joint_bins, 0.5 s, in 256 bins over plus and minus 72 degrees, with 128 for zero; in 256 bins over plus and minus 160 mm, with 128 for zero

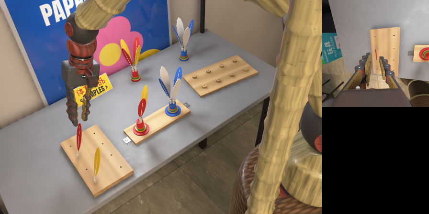R joints -41 21 29 83 23 42 10, 473 481 181, -8 28 -96, 24 -93 -29, 22. Torso joints 285. Base. Camera -275 441 873, 69 -20 -70, -34 -94 -7

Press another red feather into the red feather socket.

128 129 128 127 128 129 127 42 128 128 128 128
